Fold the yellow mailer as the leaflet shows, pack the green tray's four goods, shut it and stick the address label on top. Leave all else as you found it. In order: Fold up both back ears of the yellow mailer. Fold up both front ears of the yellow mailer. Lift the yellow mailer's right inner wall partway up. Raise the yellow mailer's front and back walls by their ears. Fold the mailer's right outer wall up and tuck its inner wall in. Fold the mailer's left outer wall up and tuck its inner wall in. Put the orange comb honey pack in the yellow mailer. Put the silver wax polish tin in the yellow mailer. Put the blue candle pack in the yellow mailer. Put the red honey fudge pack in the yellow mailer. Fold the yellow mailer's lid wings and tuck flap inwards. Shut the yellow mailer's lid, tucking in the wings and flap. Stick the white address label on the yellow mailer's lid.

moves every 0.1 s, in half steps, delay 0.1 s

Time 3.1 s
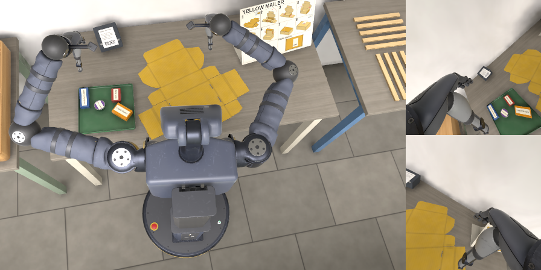C570 R522785461500600500494500600096t515488623i521606624m504606625r487607622l472604602e592770410 L403766421500600500506500400096t515512623i521394624m504394625r487393622l472396602e366767346

R500476500e502470499 L500474500e497470495
R500486500e504480498 L500486500e497478495
hold
hold
hold
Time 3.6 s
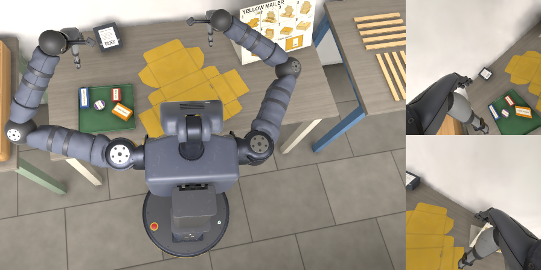C570 R522779461500600500494500600096t515488623i521606624m504606625r487607622l472604602e593764410 L403761421500600500506500400096t515512623i521394624m504394625r487393622l472396602e366760345

hold
hold
hold
L502500499498502501500
L508506503497508504500
L517516508495516504500
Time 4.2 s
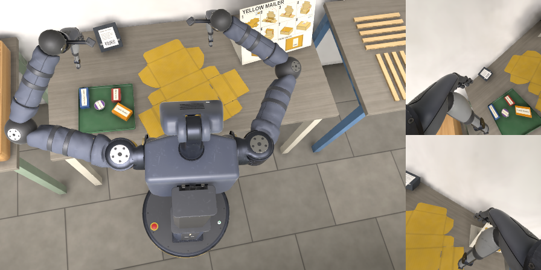C570 R522779461500600500494500600096t515488623i521606624m504606625r487607622l472604602e593764410 L403761421499600499505499400096t515512623i521394624m504394625r487393622l472396602e366760345

L525524510494522507500e504512522
L532530512493528508500e506512528
L538536511491536509500e506518532
L544542513491542509500e508524536
L548552513488546508500e512524541
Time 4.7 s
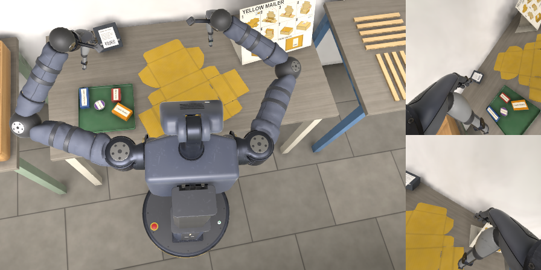C570 R522779461500600500494500600096t515488623i521606624m504606625r487607622l472604602e593764410 L411768424491599494478492403096t515512623i521394624m504394625r487393622l472396602e367763352

L552556511490552507500e513534542
Re500498500 L553560509491554504500e514544540
L554566503491556500500e518552538
L557568500494558496500e517560532
L556570496497556493500e518562525
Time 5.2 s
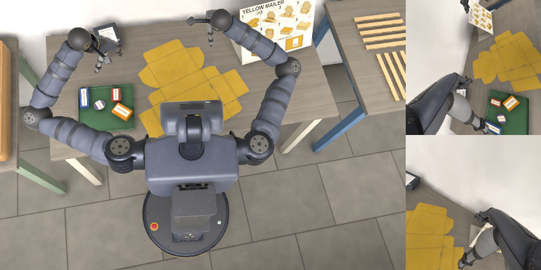C570 R522779461500600500494500600096t515488623i521606624m504606625r487607622l472604602e593764410 L425785426483598491434482427096t515512623i521394624m504394625r487393622l472396602e371773362

L552568493497554488500e524568522
L549564491498550486500e525572515
L544562486499546485500e523572507
L541558483501542484500e522570501
L537552485503536483500e522564494
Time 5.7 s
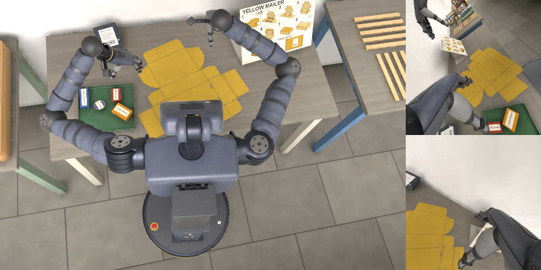C570 R522779461500600500494500600096t515488623i521606624m504606625r487607622l472604602e593764410 L439803423492600496406491466096t515512623i521394624m504394625r487393622l472396602e377792367

L533546485505530482500e522558490
L525540484503526483500e518552487
L520532486504520485500e516544488
L515524491503514488500e515534489
L512518492502510490500e511524490
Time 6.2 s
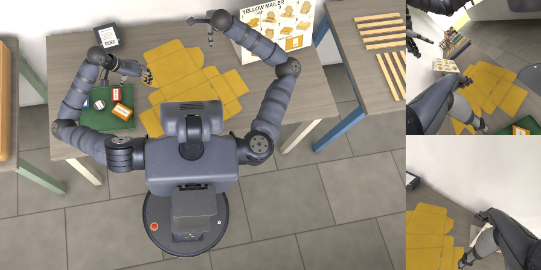C570 R522779461500600500494500600096t515488623i521606624m504606625r487607622l472604602e593764410 L446814420506600500401506490096t515512623i521394624m504394625r487393622l472396602e383808365

L506510495500506496500
L503504496
hold
L500500500500500500500
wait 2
R501502497500498500500
R504508494496494500500
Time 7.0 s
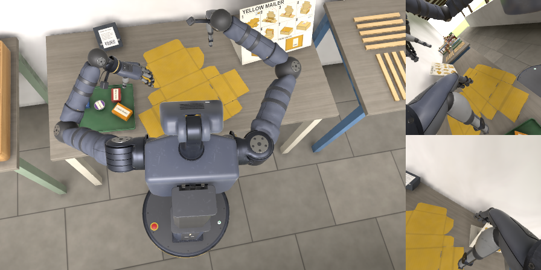C570 R522779461500600500494500600096t515488623i521606624m504606625r487607622l472604602e593764410 L448817419510599500401510495096t515512623i521394624m504394625r487393622l472396602e384811363

R506520489490486498500e510524498
R509532481488476497500e512536497 Le500502500
R511542473486466498500e518546492
R516548468482458500500e521556488
R521550464483452501500e525562482
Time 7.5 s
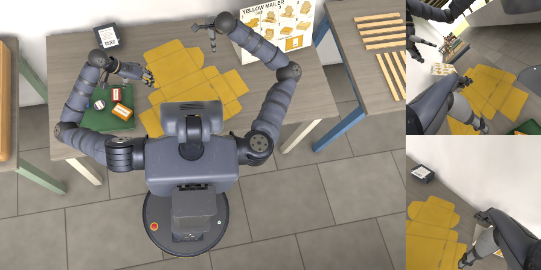C570 R524786457502600491477509597096t515488623i521606624m504606625r487607622l472604602e596771408 L448817419510599500401510495096t515512623i521394624m504394625r487393622l472396602e384812363

R526556457484446503500e532568474
R530558451486442504500e532570470
R534554451491440509500e533572462
R536550450494438511500e533566458
R539548451498440514500e533564452
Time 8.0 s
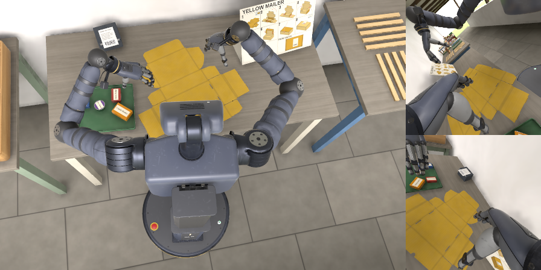C570 R531800444506598481432518571096t515488623i521606624m504606625r487607622l472604602e604789401 L448816419510599500401510495096t515512623i521394624m504394625r487393622l472396602e384811363

R539542451503442516500e531560448
R540538453508444516500e532552445
R539534455512450516500e530544446
R534526460512456516500e527534450
R530522466514462516500e523528454
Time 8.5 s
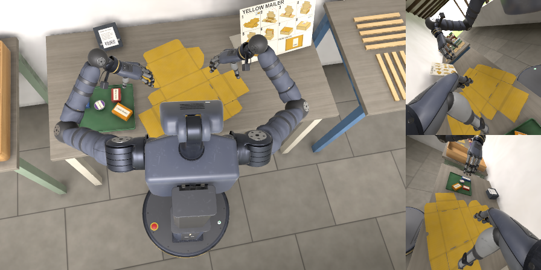C570 R542812432500599488404504526096t515488623i521606624m504606625r487607622l472604602e613804386 L448817419510599500401510495096t515512623i521394624m504394625r487393622l472396602e384811363

R526518470513468514500e520522458
R521514475511474510500e515514466
R516508482510480507500e510510475
R508504489507488506500e507506486
R505502496
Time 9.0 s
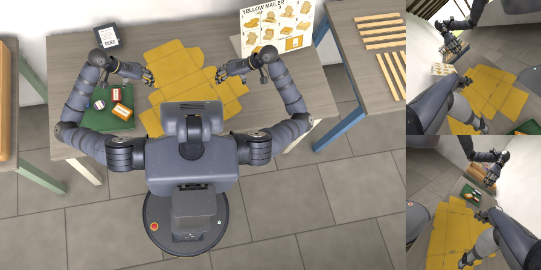C570 R548816424491600499400491498096t515488623i521606624m504606625r487607622l472604602e618810376 L448816419510599500401510495096t515512623i521394624m504394625r487393622l472396602e384811363

R502502499500498500500
R500500500
hold
hold
B500500501
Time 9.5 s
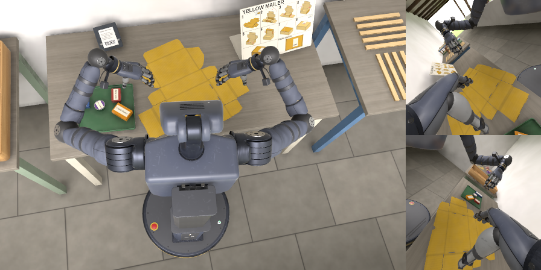C570 R548816424490599500401490495096t515488623i521606624m504606625r487607622l472604602e618810375 L448816419510599500401510495096t515512623i521394624m504394625r487393622l472396602e384811363

B500500505
B500500512
B500500519
B500500525
R497500499 L497500499 B500500531
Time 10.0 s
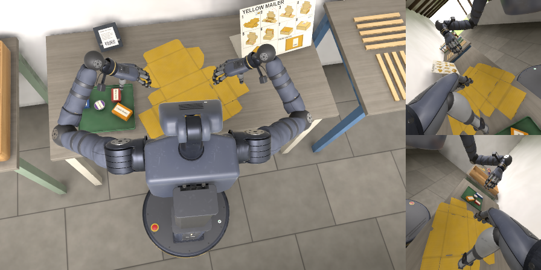C570 R544816426490599499401490491096t515488623i521606624m504606625r487607622l472604602e616810379 L444816416510599501401510491096t515512623i521394624m504394625r487393622l472396602e383811360

B500500536
L499500498 B500500542
L499500498 B500500548
R498500501 B500500553
B500500557
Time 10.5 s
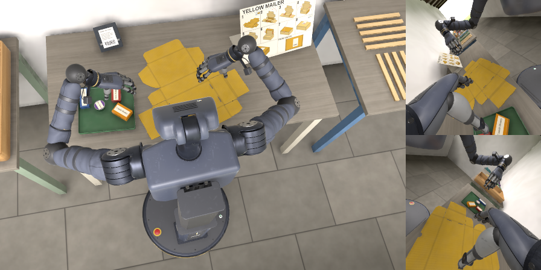C570 R526817430490599498404490475096t515488623i521606624m504606625r487607622l472604602e606810394 L429816406510599502404510475096t515512623i521394624m504394625r487393622l472396602e377811341

B500500562
R499498498 L499500498 B500500566
B500500570
B500500574
B500500577
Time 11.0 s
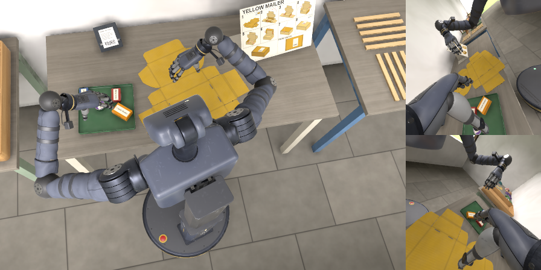C570 R496816432491599495413490452096t515488623i521606624m504606625r487607622l472604602e583810417 L408817384509599505413510452096t515512623i521394624m504394625r487393622l472396602e374811310

B500500579
R500500500 B500500581
B500500583
B500500584
B500500584
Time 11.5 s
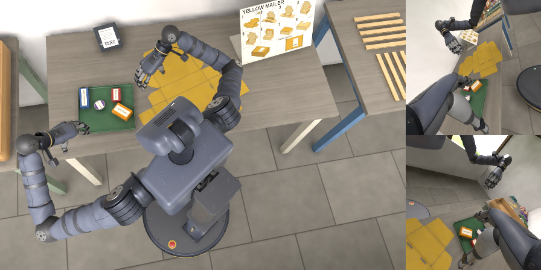C570 R460816424493599493431490428096t515488623i521606624m504606625r487607622l472604602e549810436 L391817352507599507431510428096t515512623i521394624m504394625r487393622l472396602e381811271

B500500584
B500500584
B500500584
B500500583
B500500580
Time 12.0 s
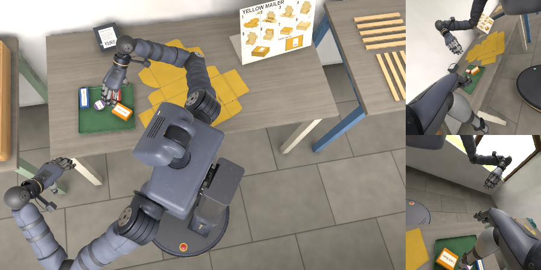C570 R428816405495599491458490410096t515488623i521606624m504606625r487607622l472604602e508810444 L385817314505599509458510410096t515512623i521394624m504394625r487393622l472396602e401811235

B500500578
B500500575
B500500572
B500500568
B500500564
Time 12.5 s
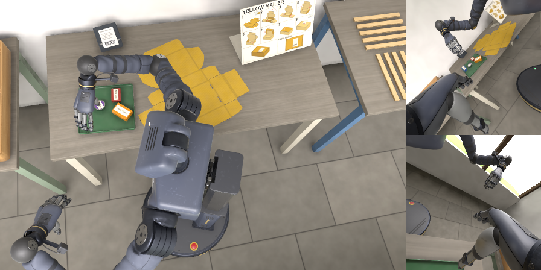C570 R405816380498599490485490402096t515488623i521606624m504606625r487607622l472604602e470810439 L390817281502599510485510402096t515512623i521394624m504394625r487393622l472396602e428811209

B500500560
B500500555
B500500550
R501500502 B500500544
B500500539
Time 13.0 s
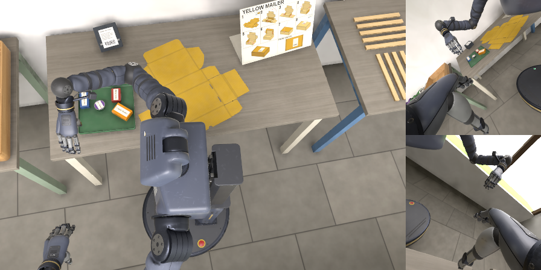C570 R393816357500599490506490401096t515488623i521606624m504606625r487607622l472604602e443810429 L399817257500599510506510401096t515512623i521394624m504394625r487393622l472396602e454811194

B500500533
L499498503 B500500527
R501500502 B500500521
B500500515
B500500508
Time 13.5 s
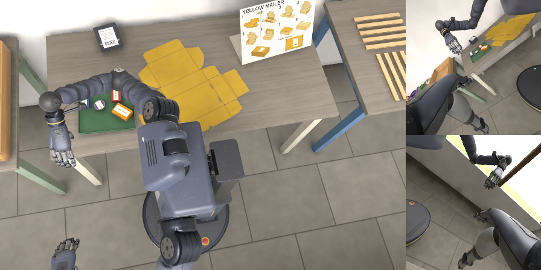C570 R389816345501599490517490402096t515488623i521606624m504606625r487607622l472604602e430810421 L406816246498599510517510402096t515512623i521394624m504394625r487393622l472396602e468811190

R501500502 B498500503
B491500500
L501500502 B480500499
B468500499
B457500500
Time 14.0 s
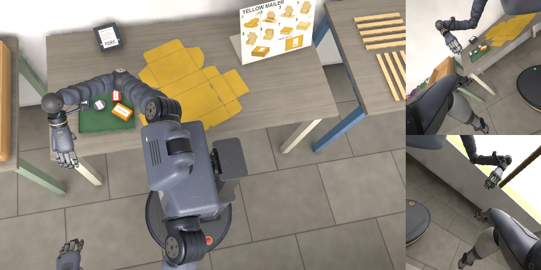C570 R394817345502599490518490402096t515488623i521606624m504606625r487607622l472604602e433810421 L411817247499599510518510402096t515512623i521394624m504394625r487393622l472396602e474811190

B448500500
B442500500
B438500500
B436500500
B436500500
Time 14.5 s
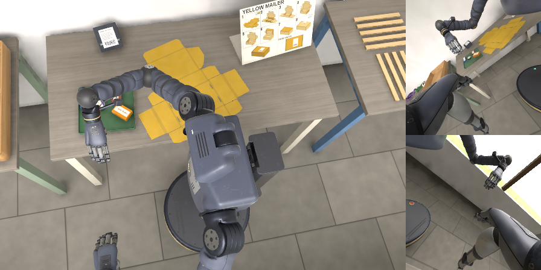C570 R424817351502599490518490402096t515488623i521606624m504606625r487607622l472604602e461810426 L442817252499599510518510402096t515512623i521394624m504394625r487393622l472396602e502811195

B439500500
B444500500
B451500500
B459500500
B470500500
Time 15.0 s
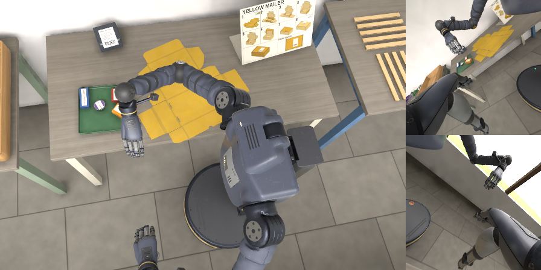C570 R455816357501599490518490402096t515488623i521606624m504606625r487607622l472604602e492810432 L473816258498599510518510402096t515512623i521394624m504394625r487393622l472396602e533811201

B482500500
B493500499
B499500495
B501500488
B501500480
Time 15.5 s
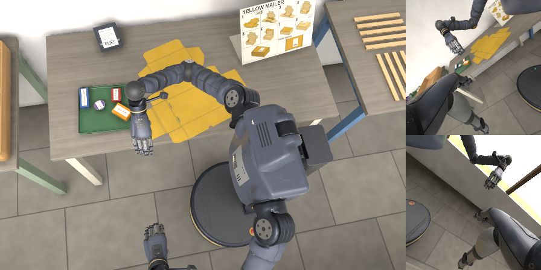C570 R461817359501599490517490402096t515488623i521606624m504606625r487607622l472604602e502810434 L478817260498599510517510402096t515512623i521394624m504394625r487393622l472396602e541811203

R504498503 B500500472
L502498504 B500500465
B500500458
B500500451
R499500503 B500500445
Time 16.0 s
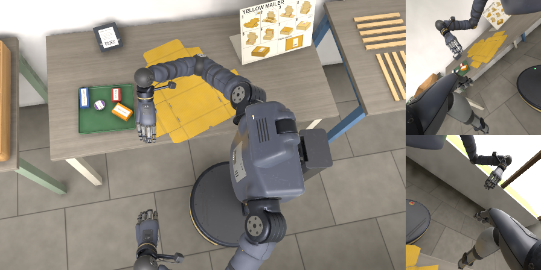C570 R466816371500599490506490401096t515488623i521606624m504606625r487607622l472604602e514810442 L471816271500599510506510401096t515512623i521394624m504394625r487393622l472396602e527811207

B500500439
B500500434
L501500502500502500500 B500500430
B500500426
B500500423
